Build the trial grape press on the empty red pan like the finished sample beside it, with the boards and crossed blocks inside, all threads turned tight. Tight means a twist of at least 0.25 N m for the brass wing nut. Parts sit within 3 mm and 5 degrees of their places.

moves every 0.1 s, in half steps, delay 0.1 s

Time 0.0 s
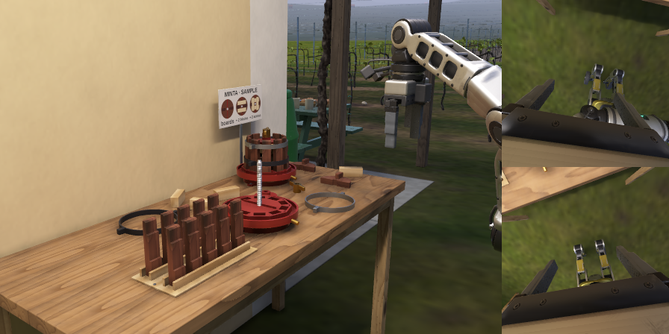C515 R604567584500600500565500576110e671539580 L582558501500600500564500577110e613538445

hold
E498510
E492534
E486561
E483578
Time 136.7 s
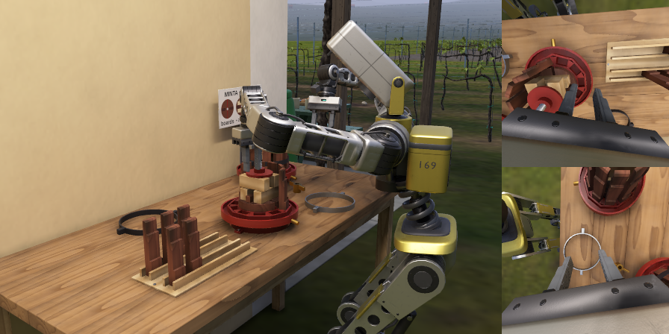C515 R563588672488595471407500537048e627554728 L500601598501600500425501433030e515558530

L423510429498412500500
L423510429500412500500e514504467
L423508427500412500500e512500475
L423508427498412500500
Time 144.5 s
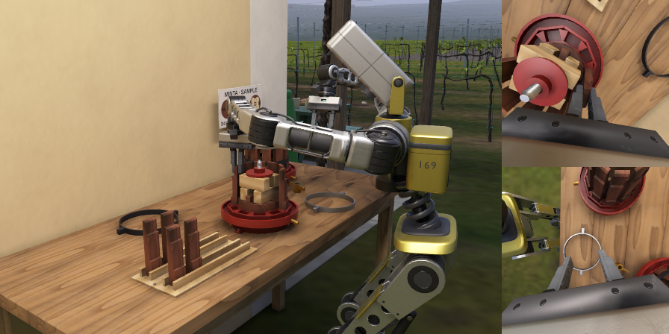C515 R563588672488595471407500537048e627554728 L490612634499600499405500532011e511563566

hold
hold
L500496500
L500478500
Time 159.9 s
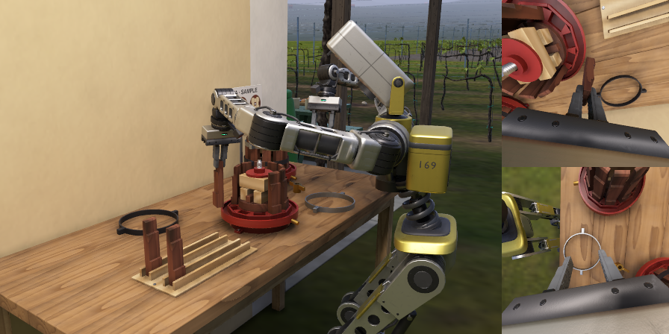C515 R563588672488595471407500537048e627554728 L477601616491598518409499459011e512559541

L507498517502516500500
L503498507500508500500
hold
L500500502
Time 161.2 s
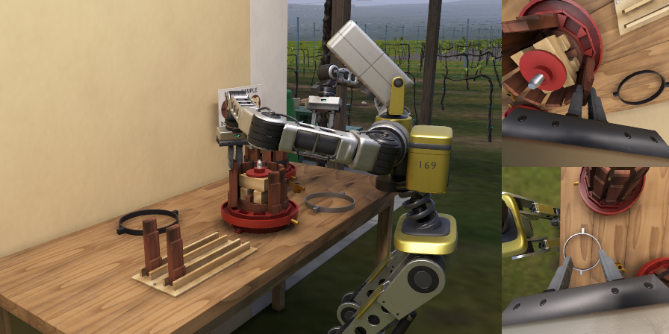C515 R563588672488595471407500537048e627554728 L488604623493598520405500470011e512560543

L504516501
L502524500
L502528500
L502524502
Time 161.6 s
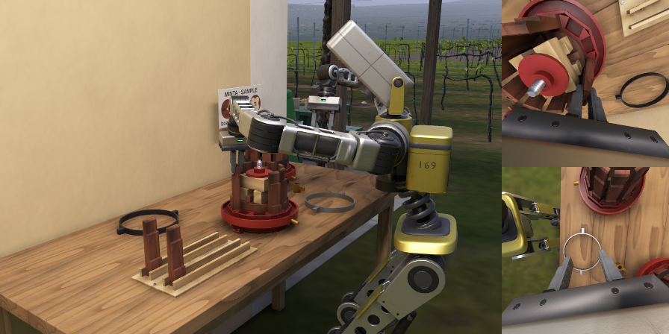C515 R563588672488595471407500537048e627554728 L489608623494598520405500470011e511561543

L502514502
hold
L500500500
hold
L500500500500500498512
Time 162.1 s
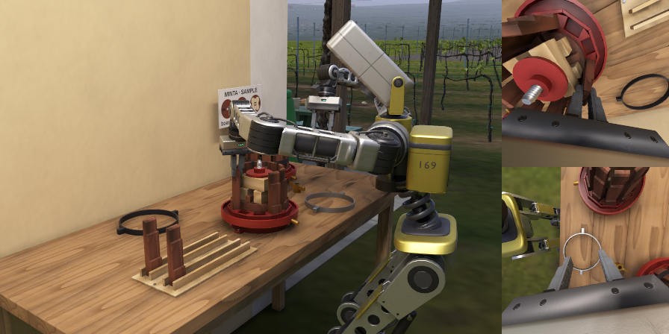C515 R563588672488595471407500537048e627554728 L489611623493598520405499470011e511563543

hold
hold
hold
L500498500
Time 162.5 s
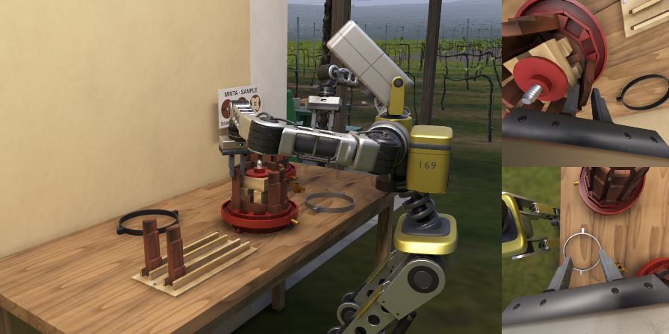C515 R563588672488595471407500537048e627554728 L489611623494598519405500470023e511563543

L500478500
L500456498500498500500
L496444491500492500500
L492444477498482500500e510466490
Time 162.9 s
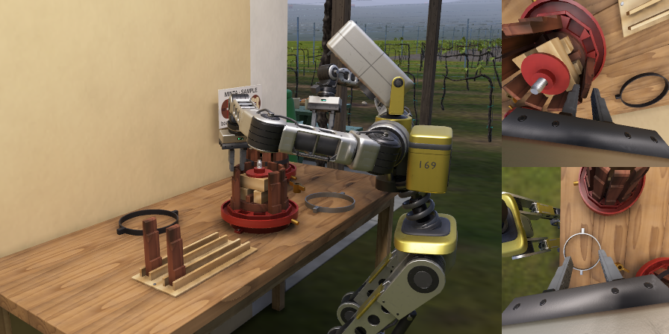C515 R563588672488595471407500537048e627554728 L489605623494598519405500469023e511561543

L479464443496464499500
L466488409495446497500
L460504390495434497500
L459508384495430495507
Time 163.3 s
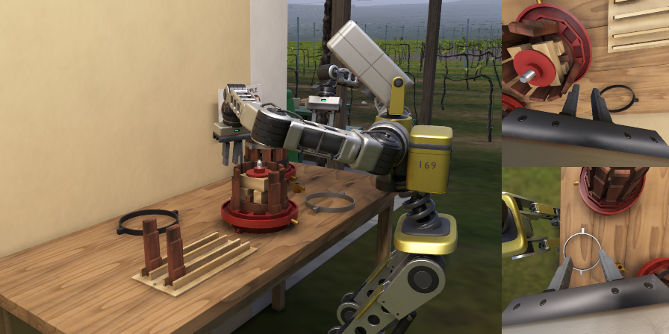C515 R563588672488595471407500537048e627554728 L484599608490598514420500440023e514556536

L459510384495430495500
L459510386497432494500
L461510385497432494500e525504448
L461510385497430493500
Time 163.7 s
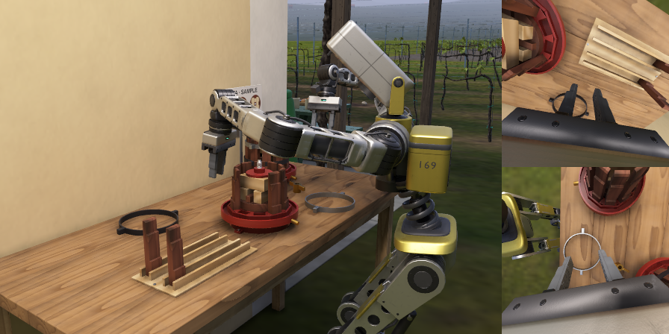C515 R563588672488595471407500537048e627554728 L475601582488599505461501408030e519559521

L461508385498430492500
R500500500 L461510385499432494500
L463510385499432494500
L462510387501432494500
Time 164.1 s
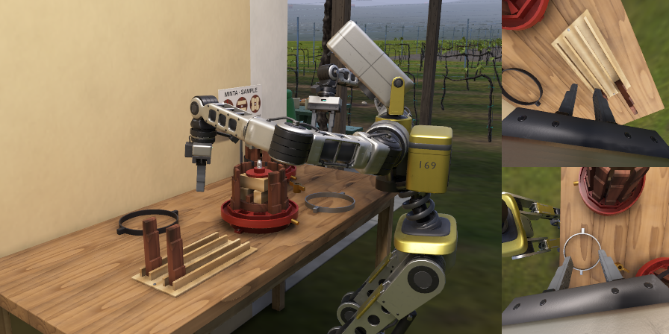C515 R563588672488595471407500537048e627554728 L467603557493600499513500401030e524561512

L462510387501430494500
L462510389501432494500
L466512399503438495500
L469516412504444497500
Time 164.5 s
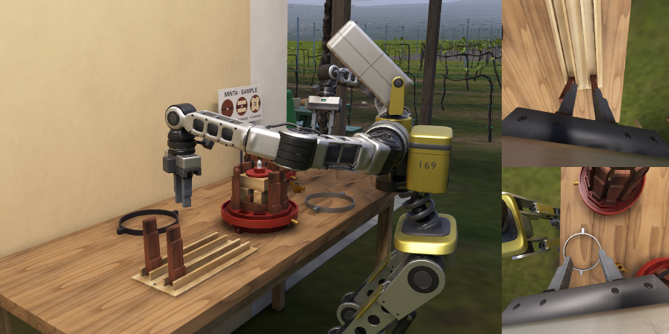C515 R563588672488595471407500537048e627554728 L459605532499600499561500421030e526563508

L478522437502460498500e497502505
L487528464500476500500e498502500
L493520485500490500500
hold
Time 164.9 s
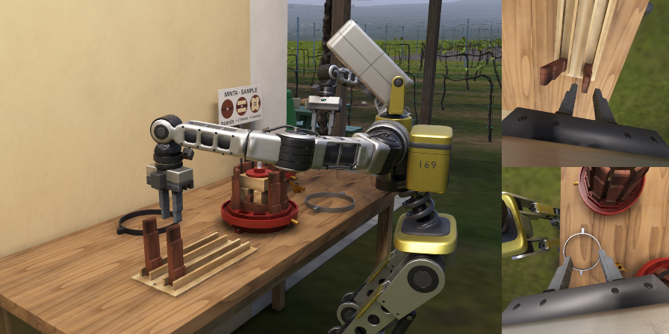C515 R563588672488595471407500537048e627554728 L454610520500600500580500440030e525564509

hold
hold
hold
L503506504
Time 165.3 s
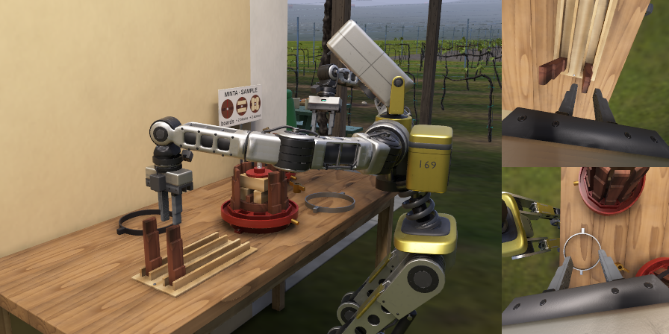C515 R563588672488595471407500537048e627554728 L454610520500600500580500440030e525565509

L505514507
L505522505500498500500
L503528504
L500532502
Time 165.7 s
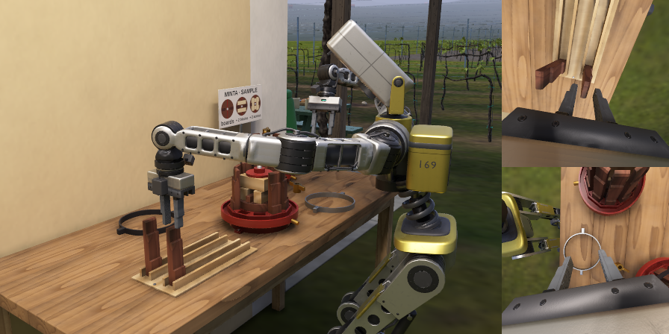C515 R563588672488595471407500537048e627554728 L455614521500600500581500441030e525566508

L500530500
L500520500
L500508500
L500502500
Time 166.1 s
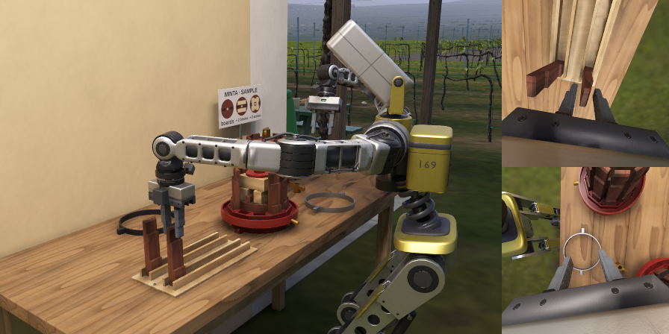C515 R563588672488595471407500537048e627554728 L455619521500600500581500441030e526568507

hold
L500500500500500500470
hold
hold
hold
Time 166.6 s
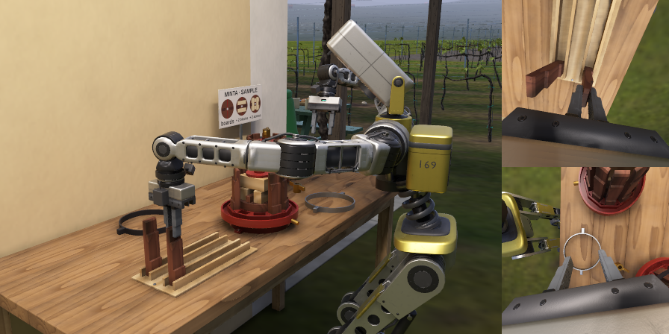C515 R563588672488595471407500537048e627554728 L455619521500600500581500441011e526568507

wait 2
L500478500
L500456502500502500500
L506442511500506500500
L517442525500510500500
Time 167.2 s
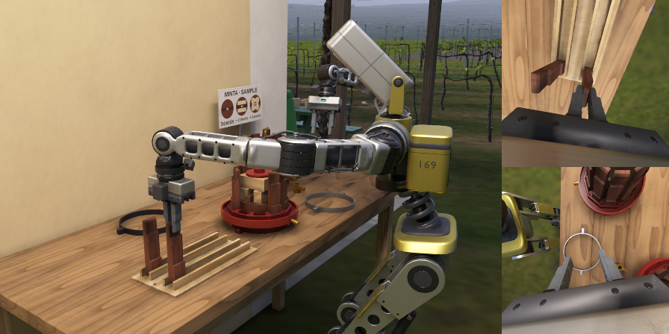C515 R563588672488595471407500537048e627554728 L455615522500600500580500440011e526566507

L537458552500520502500
L554478579500528500500
L565490593500532500500
L568492599500534500500
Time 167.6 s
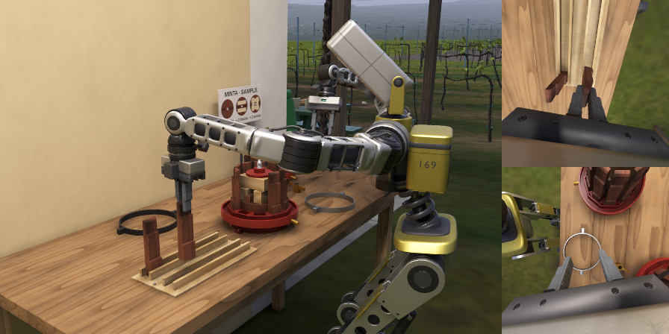C515 R563588672488595471407500537048e627554728 L463606532500600500571500430011e528564505

L568494599500534498500e499490504
L568494599502534498500e494486511
L568494601502536498500e489488516
L568494601502536500500e483484526
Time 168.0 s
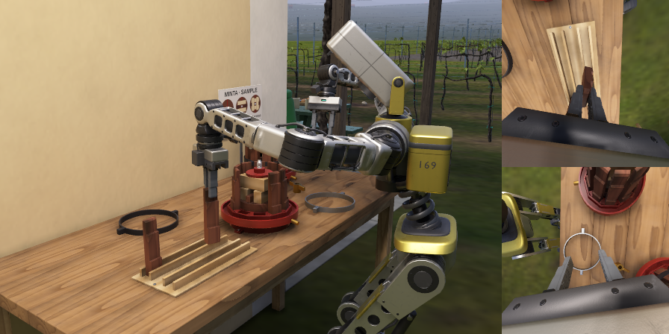C515 R563588672489595471407500537048e627554728 L477604554500600499551500414011e529563505

L568496601500534500500
L568496599500534498500
L565494595502534498500
L560494590502530500500
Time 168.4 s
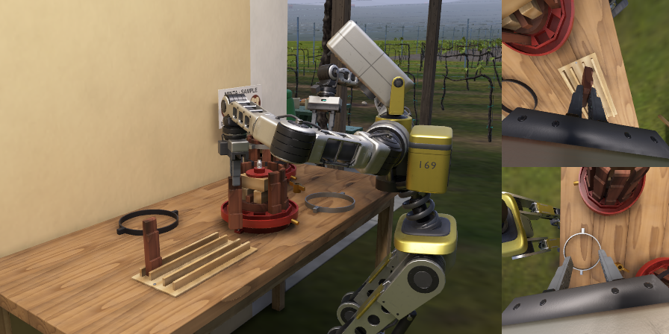C515 R563588672488595471407500537048e627554728 L492603575500600499526499403011e524559512

L552496578500526500500
L543498563500522500500
L532498547502516500500
L525498532502512498500e493488526
